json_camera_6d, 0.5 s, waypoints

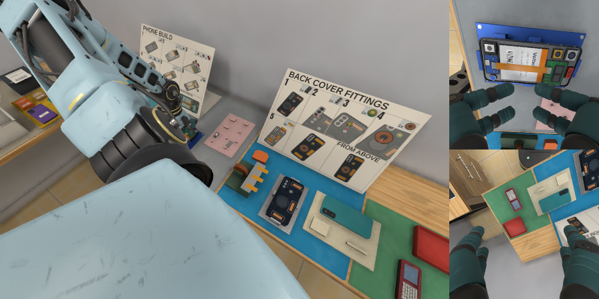R 505 126 266, 0 57 82, -53 -69 49, 112, tips 19 -66 131, 19 66 131, -19 66 131, -19 -66 131. L -156 -44 720, 11 62 78, 49 -72 50, 23, tips 18 20 110, 19 -20 109, -19 -20 109, -19 20 109. Base. Head 58 55. Camera 623, 0 -57 -82
{"right": {"position": [0.505, 0.126, 0.266], "rotation": [-0.848, 0.435, -0.304, -0.530, -0.695, 0.486], "gripper": 0.112, "thumb": [0.019, -0.066, 0.131], "index": [0.019, 0.066, 0.131], "middle": [-0.019, 0.066, 0.131], "ring": [-0.019, -0.066, 0.131]}, "left": {"position": [-0.156, -0.044, 0.720], "rotation": [-0.867, -0.324, 0.378, 0.485, -0.718, 0.499], "gripper": 0.023, "thumb": [0.018, 0.020, 0.110], "index": [0.019, -0.020, 0.109], "middle": [-0.019, -0.020, 0.109], "ring": [-0.019, 0.020, 0.109]}, "base": [0.000, 0.000, 0.000], "head": [1.012, 0.961]}

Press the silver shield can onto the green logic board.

{"right": {"position": [0.506, 0.126, 0.267], "rotation": [-0.848, 0.435, -0.303, -0.531, -0.695, 0.485], "gripper": 0.112, "thumb": [0.019, -0.066, 0.131], "index": [0.019, 0.066, 0.131], "middle": [-0.019, 0.066, 0.131], "ring": [-0.019, -0.066, 0.131]}, "left": {"position": [-0.073, -0.061, 0.715], "rotation": [-0.980, 0.186, 0.077, -0.110, -0.816, 0.568], "gripper": 0.009, "thumb": [0.018, 0.016, 0.107], "index": [0.019, -0.013, 0.107], "middle": [-0.019, -0.013, 0.107], "ring": [-0.019, 0.013, 0.107]}, "base": [0.000, 0.000, 0.000], "head": [1.012, 0.961]}
